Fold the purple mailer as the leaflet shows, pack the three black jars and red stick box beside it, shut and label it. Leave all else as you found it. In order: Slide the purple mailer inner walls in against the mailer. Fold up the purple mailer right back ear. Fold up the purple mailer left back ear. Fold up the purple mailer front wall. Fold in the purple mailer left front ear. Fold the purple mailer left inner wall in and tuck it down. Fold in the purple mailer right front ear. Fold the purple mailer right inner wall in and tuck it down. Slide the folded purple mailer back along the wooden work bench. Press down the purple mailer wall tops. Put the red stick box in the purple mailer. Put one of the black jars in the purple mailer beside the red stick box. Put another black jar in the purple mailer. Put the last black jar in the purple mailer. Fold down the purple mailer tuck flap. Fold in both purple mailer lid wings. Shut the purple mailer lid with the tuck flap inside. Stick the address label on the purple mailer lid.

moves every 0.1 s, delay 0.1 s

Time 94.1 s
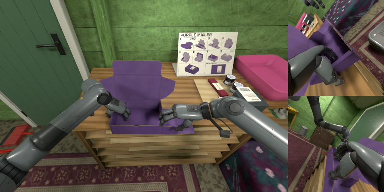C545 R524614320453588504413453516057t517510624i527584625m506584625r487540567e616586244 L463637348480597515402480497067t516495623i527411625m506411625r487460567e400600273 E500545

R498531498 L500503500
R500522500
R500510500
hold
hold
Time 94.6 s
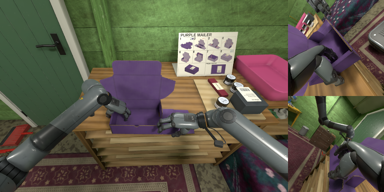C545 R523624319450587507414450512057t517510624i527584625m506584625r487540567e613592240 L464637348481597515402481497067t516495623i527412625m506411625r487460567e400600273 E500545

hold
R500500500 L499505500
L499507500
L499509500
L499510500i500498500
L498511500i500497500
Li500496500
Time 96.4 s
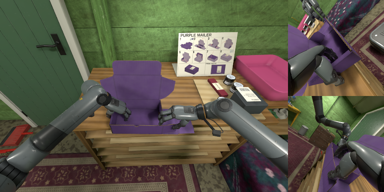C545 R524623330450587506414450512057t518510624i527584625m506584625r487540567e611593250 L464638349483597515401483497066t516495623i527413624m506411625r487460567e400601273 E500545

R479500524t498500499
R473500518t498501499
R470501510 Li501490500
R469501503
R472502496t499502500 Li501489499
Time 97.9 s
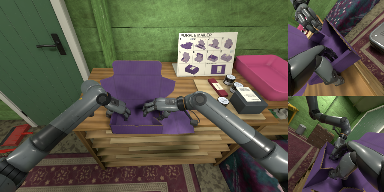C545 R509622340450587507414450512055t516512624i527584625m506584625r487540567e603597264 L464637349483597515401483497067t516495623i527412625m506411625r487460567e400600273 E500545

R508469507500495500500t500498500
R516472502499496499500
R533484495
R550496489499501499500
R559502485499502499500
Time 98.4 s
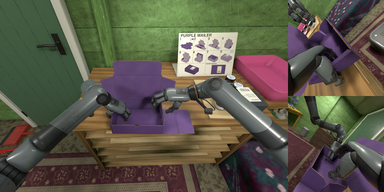C545 R520610341451587504413451507057t517510624i527584625m506584625r487540567e608591264 L464638349483597515401483497067t516495623i527411625m506411625r487460567e401600273 E500545

R557510486499502498500
R551518490e513492471 Li501488499
R546527494499501499500
R540534496
R536539498
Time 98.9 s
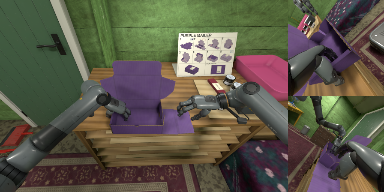C545 R548616334453588506413453510057t517510624i527584625m506584625r487540567e616587248 L464638349483597515401483497067t516495623i527412625m506411625r487460567e400600273 E500545

R533540499 L500512500
R522529500
Li501487498
R501503502
hold
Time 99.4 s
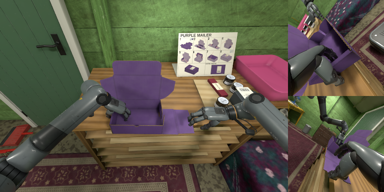C545 R561631332453588506413452511057t517510624i527584625m506584625r487540567e614591244 L463638349483597515402483497067t516495623i527412625m506411625r487460567e400600273 E500545

hold
hold
R500502503
R500503504
hold
Li501488499
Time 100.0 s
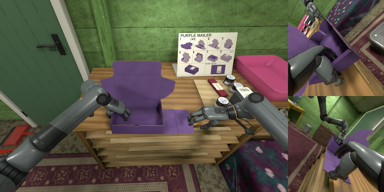C545 R561631332453588505412453511057t517510624i527584625m506584625r487540567e614591245 L463638349483597515402483497067t516495623i527411624m506411625r487460567e400600273 E500545

R501501502
hold
R500505502
R498518502
R495527503
R491525503
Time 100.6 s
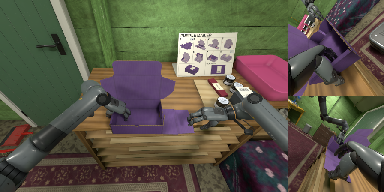C545 R561632333453588505412453511057t517510624i527584625m506584625r487540567e613592245 L464638349483597515402483497067t516495623i527411625m506411625r487460567e400600273 E500545

R487518503e496505504
R483509502
R481498502500500499500
R484481502
R489466504
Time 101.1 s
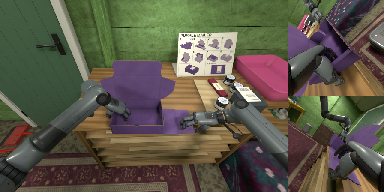C545 R554641333453588505412453511057t517510624i527584625m506584625r487540567e611595247 L464638349483597515402483497067t516495623i527411625m506411625r487460567e400600273 E500545

R489457507
R484455510t499502500
R478457512t499503500e504488516
R473460513e501490519
R468464513e498493522
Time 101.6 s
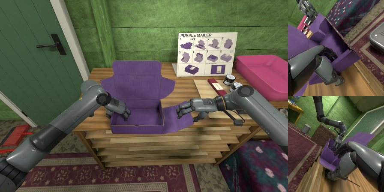C545 R545619336454589505412454511059t517508624i527584625m506584625r487540567e614589251 L464637349483597515402483497067t516495623i527412625m506411625r487460567e400600273 E500545

R463470511500500501500t499503499e495495523
R458476507
R458481505
R465489503t500502500
R481497503
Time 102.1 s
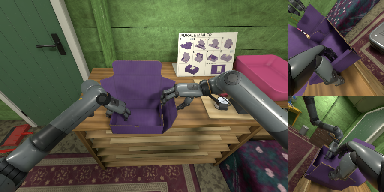C545 R525603340454589505412454510057t516510623i527584625m506584625r487540567e611586263 L464637349483597515402483497067t516495623i527411625m506411625r487460567e400600273 E500545

R508506502
R530513501
R539517501
R539519501t501500501
R536520502
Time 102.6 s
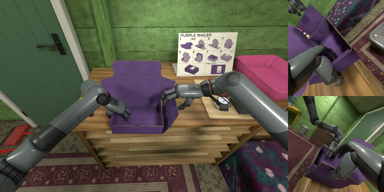C545 R530605340454588506412453510056t516511623i527584625m506584625r487540567e612587260 L463637349483597515402483497067t516495623i527411625m506411625r487460567e400600273 E500545

R535518502e505498488
R535506501501499500500t500499500e507494490 Li501487498
R538498501503499501500
R540502501506498503500
R543511500508496504500
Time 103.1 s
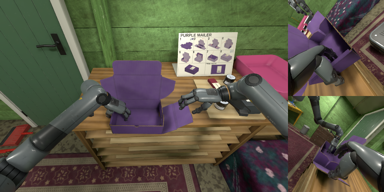C545 R550610340453588508413452508057t517510624i527584625m506584625r487540567e615586253 L464637349483597515401483497067t516495623i527411625m506411625r487460567e400600273 E500545

R545517500510496504500
R539516500509497504500 Li501488499
R522510501505498502500
R507505502
hold
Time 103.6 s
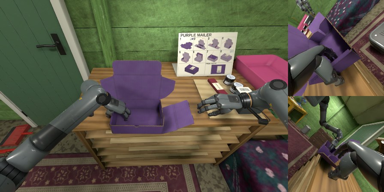C545 R569615339446582518416446496058t517510624i527584625m506584625r487540567e614589248 L463637349483597515402483497067t516495623i527411625m506411625r487460567e400600273 E500545

R499502502
hold
hold
R507509497500499505500
R515519491500498510500e495509494
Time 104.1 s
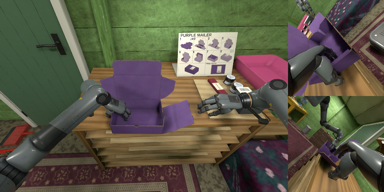C545 R569615339446582518416446495058t517510624i527584625m506584625r487540567e614589248 L463637349483597515402483497067t516495623i527411625m506411625r487460567e400600273 E500545

R512528491500499510500e494511495
R503531496500499506500
R494533499
R490531502
R484522502
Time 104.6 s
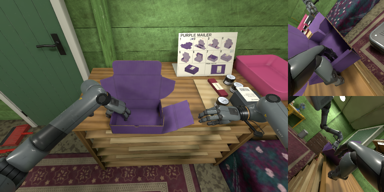C545 R571629335436575517423436494058t517510624i527584625m506584625r487540567e610595247 L464637349483597515401483497067t516495623i527411625m506411625r487460567e400600273 E500545

R477510502
R474495504500501498500 Li501488498
R473485507499501497500
R475477511499501496500e505492505
R476474513500501495500e506490509
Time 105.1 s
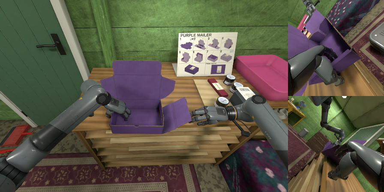C545 R559628337438577517422438495058t517510624i527584625m506584625r487540567e608598247 L464637349483597515402483497067t516495623i527411624m506411625r487460567e400600273 E500545

R476475514500501495500e505490511
R474477514500501495500
R471480514500501494500
R469484513499501495500
R468489511499501497500 Li501488499
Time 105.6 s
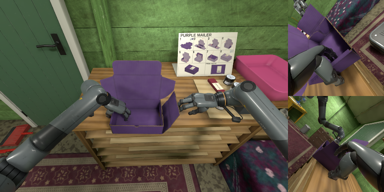C545 R545616343447583518415447496057t517510624i527584625m506584625r487540567e610593253 L464637349483597515402483497067t516495623i527411624m506411625r487460567e400600273 E500545

R469494509
R471500506501500501500
R474505504501500503500
R475508503500499505500
R476509503500499505500
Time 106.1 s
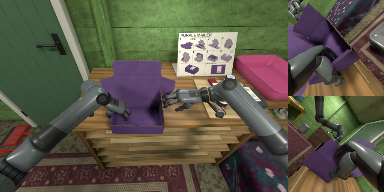C545 R529614346447583518416446496057t517510624i527584625m506584625r487540567e607595260 L464637349483597515402483497068t516495623i527411624m506411625r487460567e400600273 E500545

R477512502
R477516502e493505504
R479518502500501494500i500504500 Li501488499
R484519502499503486500i500504500
R490513502499503487500i500503500
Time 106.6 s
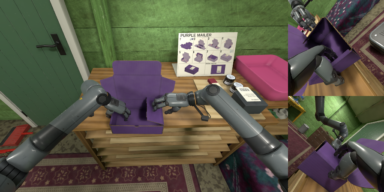C545 R518620346446582518416446496057t517510624i527582625m506584625r487540567e602598263 L463638349483597515402483497067t516495623i527411624m506411625r487460567e400600273 E500545

R496507502i500502500
hold
R501503502500500499500
Ri500499500
Ri500499500m500499500
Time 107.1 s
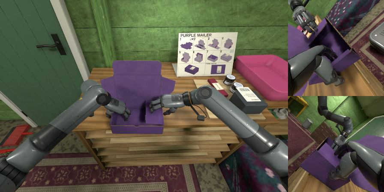C545 R516623346457588518410456498059t517510624i527586625m506584625r487540567e603596265 L463637349483597515402483497067t516495623i527411625m506411625r487460567e400600273 E500545

R499506502501501495500t500504500i500495500m500495500
R498510503502502488500
R498511504502503486500t500504500m500495500 Li501488499
R499509504502503487500t500504500i500495500m500495500
R500508503502502490500i500501500m500499500
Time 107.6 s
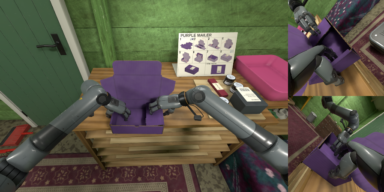C545 R516626347471593521404471500050t517513624i527582625m506579625r487540567e604594267 L464637349483597515402483497068t516495623i527411625m506411625r487460567e400600273 E500545

R501507503501501492500t500504500i500501500m500501500
R501508502501502493500t500504500i500502500 Li501489499
R501507502501502494500t500504500
R500507502500501495500t500504500
R501506503500501494500t500504500
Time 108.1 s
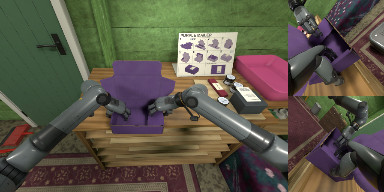C545 R516628347484596525402483502046t517518624i527583625m506580625r487540567e604592270 L464637349483597515402483497067t516495623i527411625m506411625r487460567e400600273 E500545

R501506502500502494500t500500499
R501505502500502494500t500505499i500496500m500496499r500500499
R500505503500501494500r500500498
R500504503500501493500
R501504503499502493500t500504499i500497500m500497500r500500498
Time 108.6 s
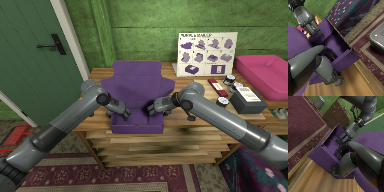C545 R517630347496597525400494505040t517523623i527581625m506578624r487540566e603591272 L464637349483597515401483497067t516495623i527411625m506411625r487460567e400600273 E500545

R501504503499502494500i500497500
R501504503500502494500i500497500m500497500
R501504502500502494500t500503500i500497500m500497500
R500503503500501494500m500497500
R501504503500501494500
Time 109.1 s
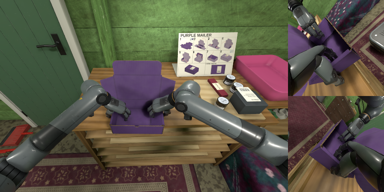C545 R518631347508597525400506508035t517525623i526579625m506576624r487540564e602590275 L464637349483597515401483497067t516495623i527411625m506411625r487460567e400600273 E500545

R501504503500502494500t500503500i500497500m500497500
R501504503500502494500t500503500m500497500
R501503502499502494500t500503500 Li501489498
R501503502499502494500t500504500i500498500m500496500
R501503502499501494500t500503499i500497499m500496499
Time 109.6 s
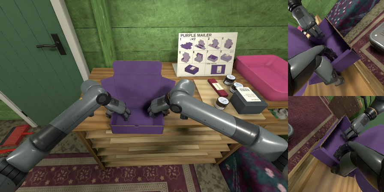C545 R518631348519595524402517511031t517528623i526577625m506575624r487540564e600589278 L464637349483597515401483497068t516495623i527411625m506411625r487460567e400600273 E500545

R501503502499501494500t500503499m500496499
R501503502500502494500t500504499i500497500m500495499r500500499
R501503502500502495500t501504499
R502503502499501496500t501505499i500498500m500495499
R502502502499501497500t501506499i500497500m500495499r500500499
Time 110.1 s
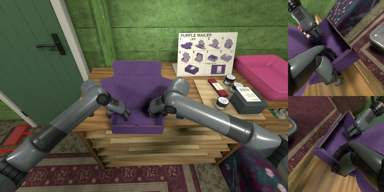C545 R519632347529593523405527513025t517531622i526573624m506572624r487540563e597588281 L464638349483597515402483497068t516495623i527411624m506411625r487460567e400600273 E500545

R501502502500501498500t501506499i500497500m500494499
R501502502t500507498i500496499m500493498r500501498 Li501490500
Rt501508498i500495499m500492498
R502502502t501510497m500491497
Rt501510497i500495499
R502502502t501511497m500490497
R503502502t501512497i500494499m500489497
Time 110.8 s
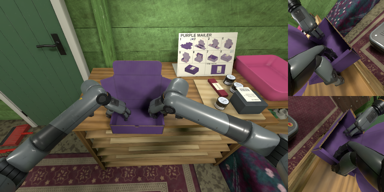C545 R519632347531592523405528514022t517533622i526571624m506572624r487541561e597588282 L464637349483597515401483497067t516495623i527411625m506411625r487460567e400600273 E500545

Rt502513496
R503502502t502514496i500493499m500488496
Ri500492499m500487496r500500499
R503502503t502515495
Rt502516494i499491498m500486495
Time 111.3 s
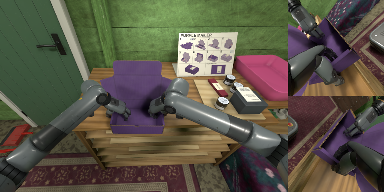C545 R519632347531592523405528514021t517534622i526571624m506572625r487541561e597588282 L464637349483597515401483497067t516495623i527411625m506411625r487460567e400600273 E500545

Li501490498
R502502502t502519493i499489498m500484495
Rt502520493m500484495r500500499
R501501501499499501500t503521492 Li501492499
R502501501500498504500t503523491i499489497m500484494r500501498 Li501493500
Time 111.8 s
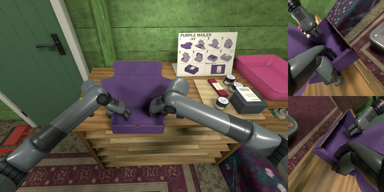C545 R520632348531592523405528514018t517534622i525569624m506569624r487541560e597588281 L464638349483597515401483497068t516495623i528409624m506411625r487460567e400600273 E500545

R502501501500498507500t503524490m500485494r500501498
R501500501500498508500i499490497m500485494r500501498 Li501494500
R500500501500498508500t503523490i499490497m500486494
R499499501500498508500i499491497
R498499501500498508500t504523490i499492498m500488496
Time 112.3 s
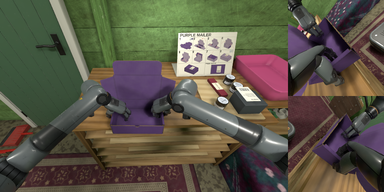C545 R521632347518595524402516510005t516540621i525562623m506562622r486543557e600588277 L464637349483597515401483497068t516495623i527410624m506411625r487460567e400600273 E500545

R498499502501498508500t504524489i499491497m500487495 Li501494500
R498499502501498506500t504525488i499490497m500486494
Rt505527487i499489496m500485493
R497499501500500501500i499488496m500484493
Rt505528486i499487495m500484492
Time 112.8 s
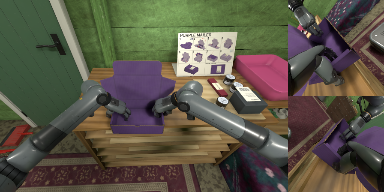C545 R521631347508596525401506508004t517541621i525561623m506562624r486543557e603589274 L464637349483597515401483497068t516495623i527410625m506411625r487460567e400600273 E500545

Lt500498500i500496500m500501500
R497500502500500501500t504525488i499490496m500486493 L498508499t500494500i500504500m500505500
R497500502500500502500t504520492i499493498m500488495r500500499 L498504499i500505500
R497500502500500502500t503516494i500495498m500490496 L497499499501500501500t500494500m500505500
R499501501500499502500t503513495i500496498m500491496 L495494499503501498500t500495500i499506500m500505500
R500501500500499503500t502510497i500496499m500491496 L494490500504502494500t500496500i499505500m500505500
Rt502508497m500492496 L494489500505502492500t500496500i500505500m500505500
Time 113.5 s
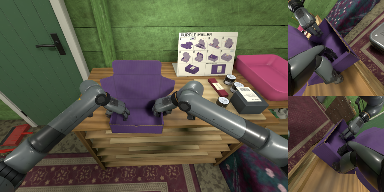C545 R520631347505597525400504507004t517541622i525562623m506562624r486543556e603589272 L463636348484597516401484497055t517488623i527416625m506417625r487460567e399600271 E500545

R501502500500500502500i500496499 L493490500505501491500t500496500i500505500m500505500
R501503500500500502500t501506498 L492490500505501490500i500505500m500505500
R502505500t501505498m500491496 L493493500504501493500t500497500i500505500m500505500
R501507500m500492497 Lt500497500i500505500m500505500
R502510500500500500500m500493497 L500500500500500499500t500496500i500505500m500505500
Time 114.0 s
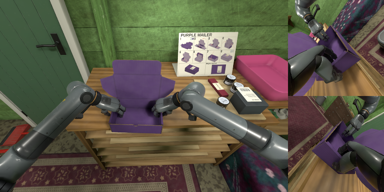C545 R520631347501597525400500506005t517541622i525563624m506563624r486543556e604590271 L461631348499597524400499499043t517483623i526423625m506424625r487460567e395601264 E500545

R502512500i500497499 Li500505500m500505500
R502513500t502506498m500494498 Lt500496500i500505500m500505500
R502516500 Lt500496500i500505500m500505500
R503517499t501508497i500499500m500496499 Lt500496500i500505500m500505500
R503518499 Lt500496500i500505500m500505500
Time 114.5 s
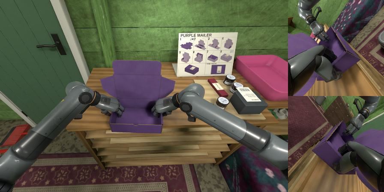C545 R520633348500596527400498506005t517539622i525561623m506561623r486543555e604591272 L460631348500597525400501499029t517478623i526431625m506433625r487460567e395601265 E500545

R503518499 Lt500496500i500505500m500505500
Lt500496500i500505500m500505500
Lt500496500i500505500m500505500
Lt500496500i500505500m500505500
Lt500496500i500505500m500505500
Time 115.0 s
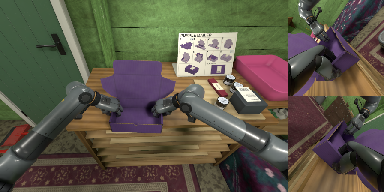C545 R520633349500596528400498506005t517539622i525562623m506561623r486543555e604591271 L460631348500597525400501499016t517472623i525439625m506441625r487460567e395601265 E500545

Lt500496500i500505500m500505500
Lt500496500i500505500m500501500
Lt500501500i499505500m500500499
L500502503t500496499i500502499m500504498r500500499
L501503504t501491497i500503498m500507497r500500497
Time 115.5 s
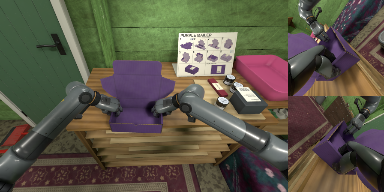C545 R520633349500596528400499506005t517539622i525562623m506561623r486543555e603591272 L461631348500597525400501499008t517469624i524445625m506443625r487460567e395601265 E500545

Lt501486496i500505497m500509497
Lm500507497r500500497
L500502503r500500497
Lt502487496r500500497
Rt501510497i500498500m500496499 Lt502486495i500505498m500508496r500500497
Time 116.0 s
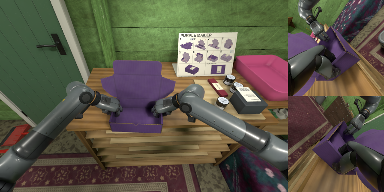C545 R520633349500596528400499506005t517539622i525562623m506561623r486543555e604591272 L461631349500597525400501499005t517467623i524446624m506445625r487460563e396601265 E500545

R503515499m500495499 Lt502485495r500500497
R503513500t502511497 L500501502i500506498
R502511500498500500500 Lr500499497
R502509501499500500500 L499501501499500500500
R501507501i500497499
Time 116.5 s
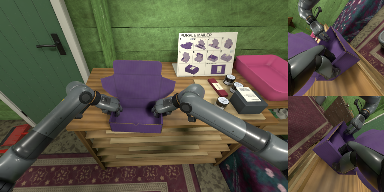C545 R520633348500596528400498506005t517540622i525562624m506561623r486543556e604591271 L460631349500597525400501499005t517467623i524446624m506445625r487459559e395601265 E500545

R501505501499501499500 L499500501r500499499
R500503502500501499500
R501501503 L499500502
R506501509500499500500 L505500506499499501500
R512501516500498500500 L511501510499498501500
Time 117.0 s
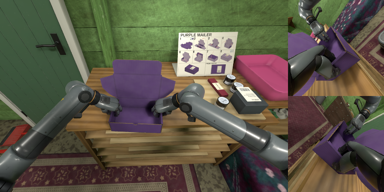C545 R520633349501596528400499506005t517541622i525562624m506562624r486543556e603590271 L460630349500597524400501499005t517467623i524446624m506445625r487458557e395601264 E500545

R516501519500498500500 L515501513500497500500
R515501518500498500500 L514501512500497500500
R509501511 L508500507
hold
hold
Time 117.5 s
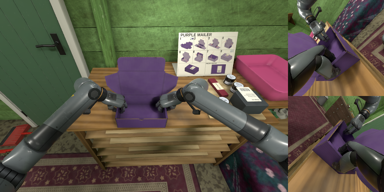C545 R526633356499596528400499502005t517541622i525563624m506562624r486543556e603588274 L466631354499597523400500496005t517467623i524446624m506445625r487458557e399601270 E500545

B501500500
B508500500
B520500500
B535500500
R501503504499500500500t501509497m500492497 B547500500
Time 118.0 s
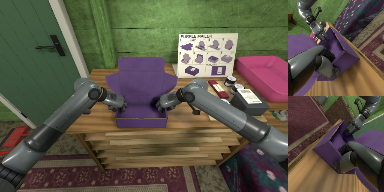C544 R526632357499596529400499502005t517541622i525563624m506563624r486543556e603588274 L466630354499597524400500496005t517467623i524446624m506445625r487458557e399601270 E500545

R501503504 L500503504 B556500500
B560500501
B560500501
B556500501
B549500500
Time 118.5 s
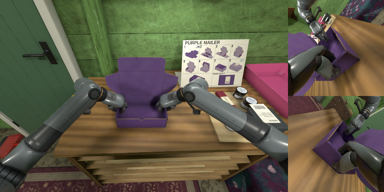C545 R526633356499596528400499502005t517541622i525563624m506562624r486543556e603588274 L466631354499597524400500496005t517467623i524446624m506445625r487458557e399601270 E500545

B537500500
B525500500
hold
hold
hold
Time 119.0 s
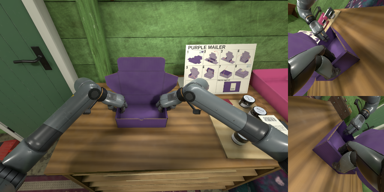C545 R526633356499596528400499502005t517541622i525563624m506562624r486543556e603588273 L466631353499597523400500496005t517467623i524446624m506445625r487458557e400601269 E500545

hold
hold
hold
hold
R500500499t501508497m500493497 L500500499t502486496r500499500
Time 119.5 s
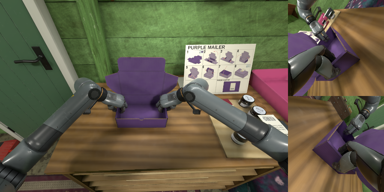C545 R526633356499596528400499502005t517541622i525563624m506562624r486543556e603588274 L466631354499597524400500496005t517467623i524446624m506445625r487458557e400601270 E500545

R499502500t501504499i500498500m500496499 L500503500t501493498i500503499m500504498
R498505500t500499500i500501500m500500501 L500506500501501500500t500501500i500499500m500500501r500501500
R498506500499501500500m500501500 L500508500m500499500r500501500
R498508500t500499500i500502500m500502500 L500510500t500501500i500498500m500498500
R497510500498501500500t500499499i500503500m500503499 L500510500500501499500t500502500i500498500m500498499
